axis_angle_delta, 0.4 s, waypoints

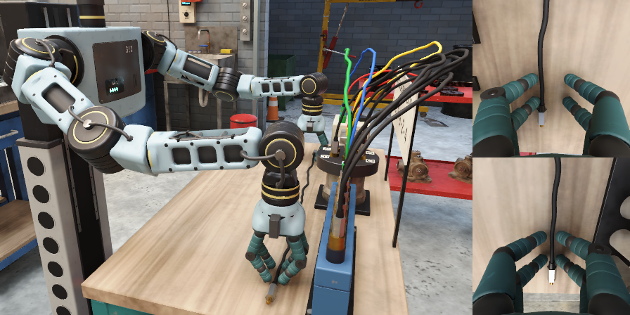R 608 -329 16, 0 0 -100, 100 3 0, 11, tips 19 -13 131, 19 13 131, -19 13 131, -19 -13 131. L 588 275 15, 0 1 -100, -100 -5 0, 33, tips 19 24 131, 19 -25 131, -19 -24 131, -19 25 131. Base. Camera 705 -871 417, -28 90 -34, 95 30 0

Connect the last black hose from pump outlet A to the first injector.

right position: 0.0 0.0 0.0; thumb: 0.0 0.0 0.1; index: 0.0 0.0 0.0; middle: 0.0 0.1 -0.1; ring: 0.0 0.0 0.0
left position: 0.0 0.0 -0.3; rotation: 0.84 -0.48 0.27 0.2; gripper: 0.0; thumb: 0.0 -3.2 -1.3; index: 0.0 4.4 -2.2; middle: 0.0 4.4 -2.2; ring: 0.0 -4.4 -2.2
base: 0.0 0.0 0.0
